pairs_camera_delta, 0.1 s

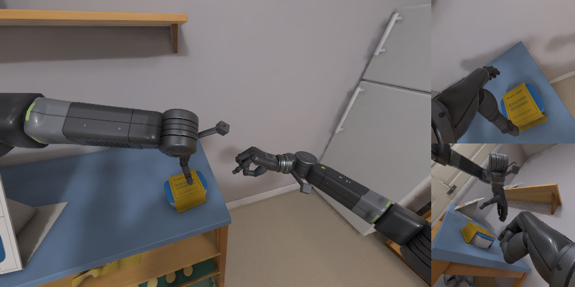R 69 94 519, -82 45 36, -57 -69 -44, 0, tips 21 44 80, 18 48 125, 6 44 74, -10 40 67, -22 39 60. L -102 68 482, -3 77 63, 43 58 -69, 96, tips 15 26 115, 21 -119 115, 4 -120 117, -13 -120 113, -28 -114 95. Base. Head 5 28. Camera 1323, -1 -82 -57

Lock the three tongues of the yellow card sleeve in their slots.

R: position x=+0 y=+0 z=+0 thumb thumb_x=+0 thumb_y=+0 thumb_z=+0 index index_x=+0 index_y=+0 index_z=+0 middle middle_x=+0 middle_y=+0 middle_z=-1 ring ring_x=+0 ring_y=+0 ring_z=+0 little little_x=+0 little_y=+0 little_z=+0 | L: position x=+0 y=-6 z=-4 rotation rx=-0.7 ry=+0.0 rz=-0.1 grip=-1 thumb thumb_x=+0 thumb_y=+0 thumb_z=+0 index index_x=+0 index_y=+0 index_z=+0 middle middle_x=+0 middle_y=+0 middle_z=+0 ring ring_x=+0 ring_y=+0 ring_z=+0 little little_x=+0 little_y=-2 little_z=-1 | base forward=+0 left=+0 turn_left=+0.0
